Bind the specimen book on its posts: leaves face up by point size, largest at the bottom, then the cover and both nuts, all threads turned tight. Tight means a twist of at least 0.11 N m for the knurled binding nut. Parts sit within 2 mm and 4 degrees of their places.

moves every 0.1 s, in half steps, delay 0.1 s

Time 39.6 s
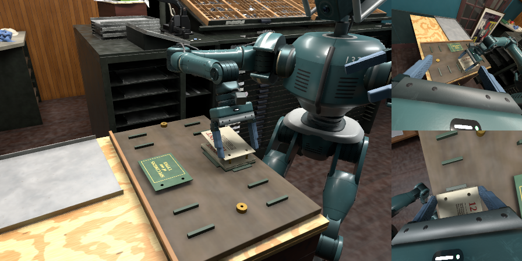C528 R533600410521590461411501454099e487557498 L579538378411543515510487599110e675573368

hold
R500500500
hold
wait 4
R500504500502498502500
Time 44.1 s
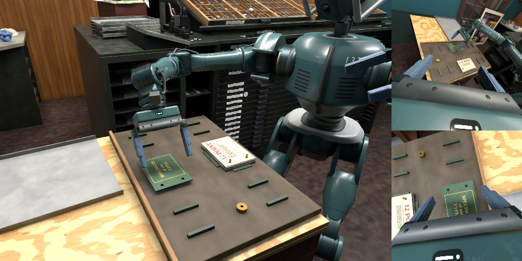C528 R487595392528580448412500452110e487560494 L579538378411543515510487599110e675573368

hold
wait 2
R505512491
R510526483
R513536478502500500500
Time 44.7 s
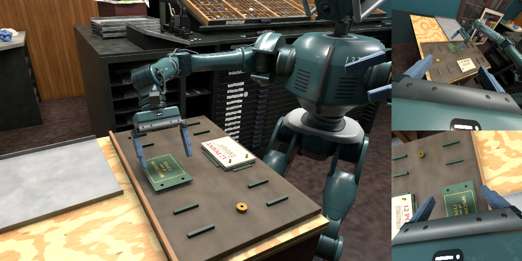C528 R487596392528580447412500452110e487561494 L579538378411542515510487599110e675573368

R513538476
R511530481500500498500
R508520489
R503512494
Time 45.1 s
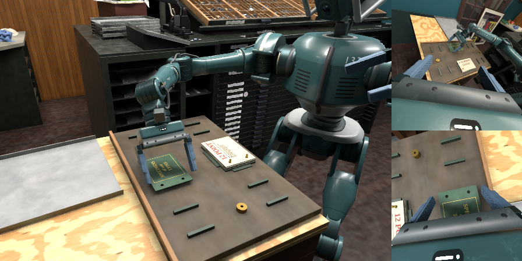C528 R490604387529580448412501452110e488563490 L579539377411543515510487599110e675573368

R503508496
hold
hold
R500500500
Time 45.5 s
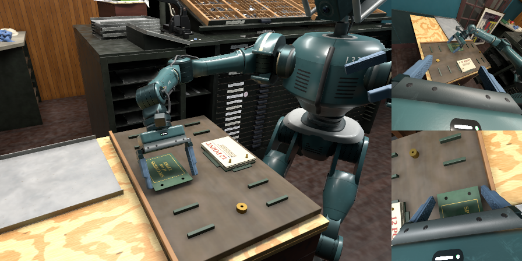C528 R491606386529580448412501452110e489564489 L579538378411542515510487599110e675573368

hold
hold
R500500500500500500486
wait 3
R500488500
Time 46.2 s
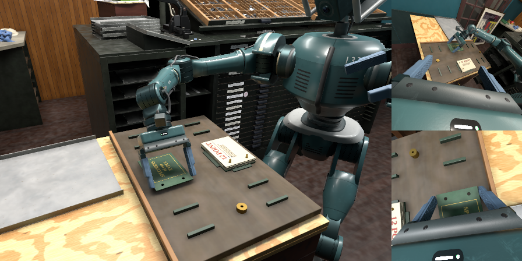C528 R491606386529580448412501452100e489564489 L579538378411543515510487599110e675573368

R502468500500500500494
R521454509
R549454525504500503500
R573468540506502503500
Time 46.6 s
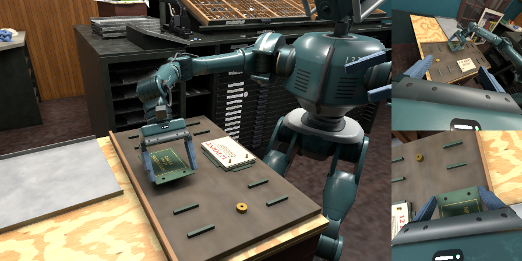C528 R492600387529580448412501452099e488562490 L579539377411543515510487599110e675573368

R590486550508502503500
R600498553510500503500
R602502554512500504500
R596506553510500503500e498484516
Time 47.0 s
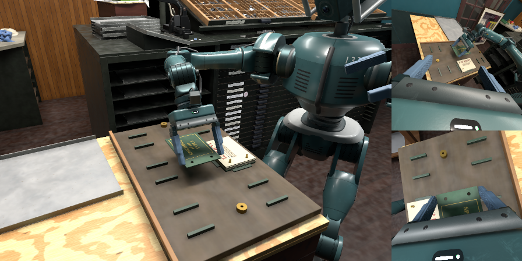C528 R511596397525584452411500454099e487559498 L579538378411542515510487599110e675573368

R589512548506500503500
R570514537504500501500
R545516524
R526516514
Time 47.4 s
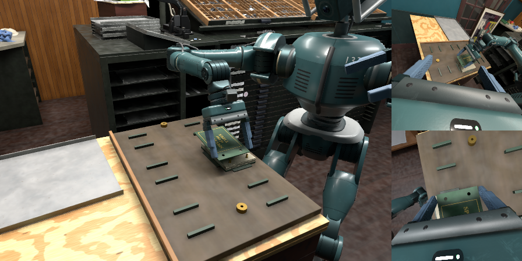C528 R530598408523587456411500454099e487557501 L579538378411542515510487599110e675573368

R513510506
R506506503
R502502500
hold
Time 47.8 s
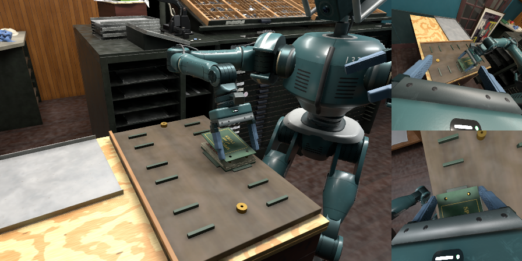C528 R534600410523587456411501454099e487558501 L579538378411543515510487599110e675573368

hold
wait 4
R500502500
R500506500500502502500
R502510498
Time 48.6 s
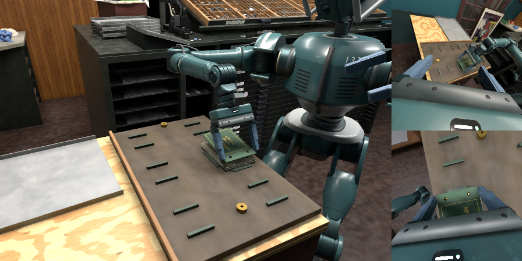C528 R534600409523587456411501454099e487558501 L579538378411543515510487599110e675573368

R502510498
R500510498
R498510500498500498500
R500506502491500495500
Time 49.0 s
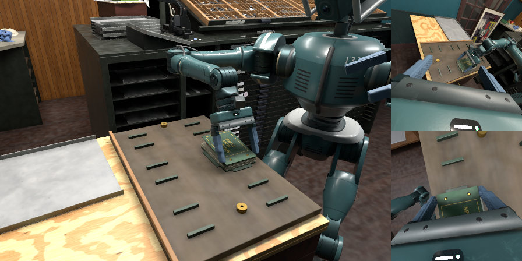C528 R534603409522587456411500455099e487559500 L579538378411543515510487599110e675573368

R499502504483500492500
R497498504487500492500
R498500502494500497500
R500500500
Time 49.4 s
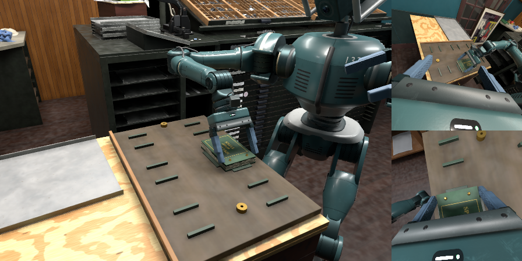C528 R534603410527581448411501455099e487561506 L579538378411542515510487599110e675573368

hold
hold
R500500500500500500511
hold
hold
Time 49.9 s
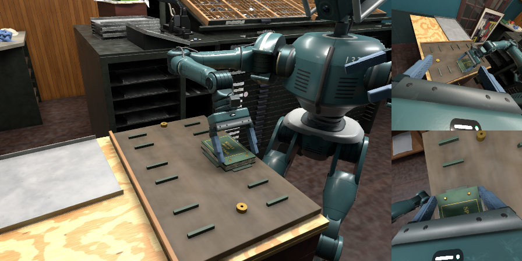C528 R534603410527581448411500455101e487561506 L579538378411543515510487599110e675573368

hold
R500490500
R500472500
R501458492502498500500
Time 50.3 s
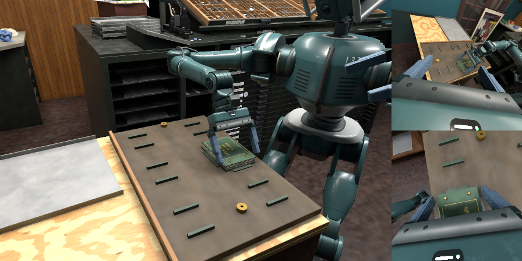C528 R534602410526581448411500455110e487560506 L579538378411543515510487599110e675573368

R501452476504492503500
R500460458505482509500
R497478443510470517500
R496494437513458524500e517478399
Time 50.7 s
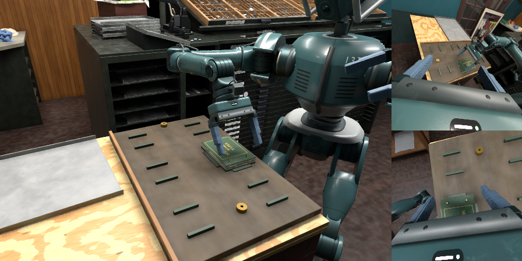C528 R534593405527583452414499449110e487557499 L579538378411543515510487599110e675573368

R496502435515450526500e526474394
R494504435516444528500
R494506435518442531500
R492510436518442533500
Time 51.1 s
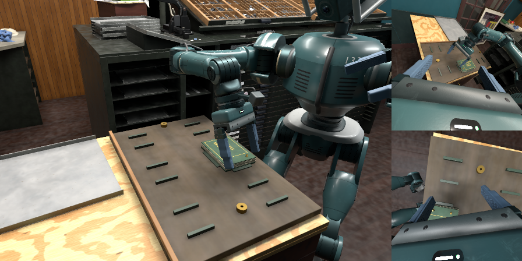C528 R533593390525593472440492420110e492552475 L579539378411543515510487599110e675573368

R490516436516444532500
R490520436514448528500
R490522436513454526500
R491520444509464521500
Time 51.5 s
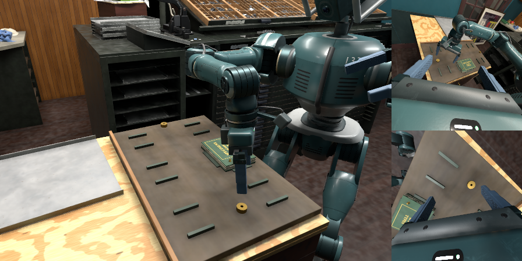C528 R531596376511599493481495402110e507549453 L579538378411543515510487599110e675573368

R493516461506476513500
R493512475503488508500
R496508485501494504500
R499504494500498502500
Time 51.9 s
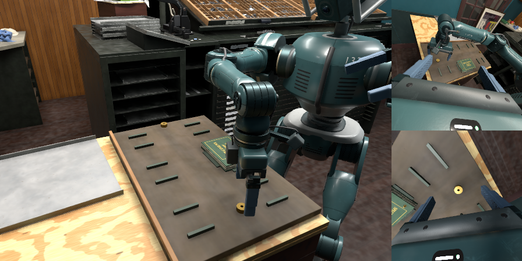C528 R530599367500600500502500400110e520549441 L579538378411543515510487599110e675573368

R498502498
hold
hold
hold
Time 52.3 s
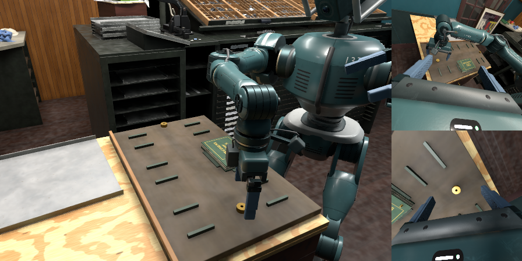C528 R530600366500600500503500400110e521549441 L579538378411542515510487599110e675573368

hold
R500508500500500500460
R498516500500500500460
R498520502500500500460
R498520502500500500460
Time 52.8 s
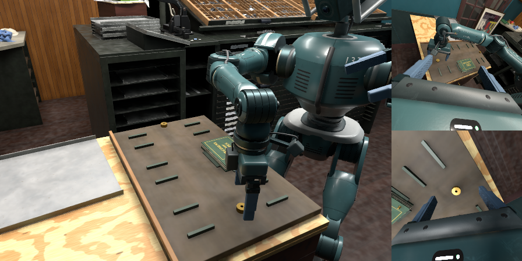C528 R530602366500600500503500400096e521550441 L579539378411543515510487599110e675573368

R498518502500500500460
R500518500500500500460
R500518500500500500467
R500516500
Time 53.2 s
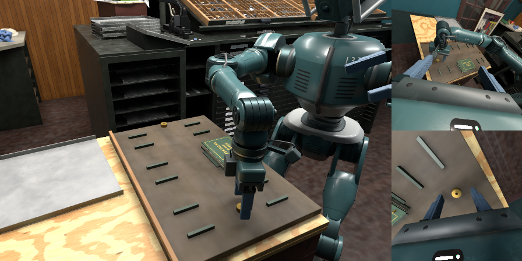C528 R529606366500600500502500400060e520552441 L579538378411543515510487599110e675573368

R500512500
R500508500
hold
hold
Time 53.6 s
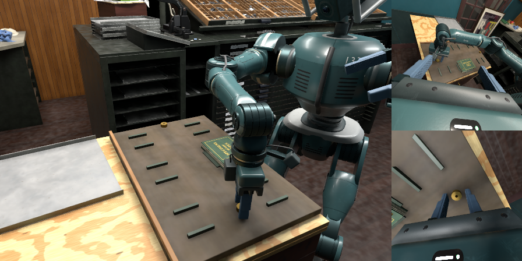C528 R529608366500600500502500400040e520553441 L579538378411543515510487599110e675573368

hold
R500500500500500500477
hold
hold
hold
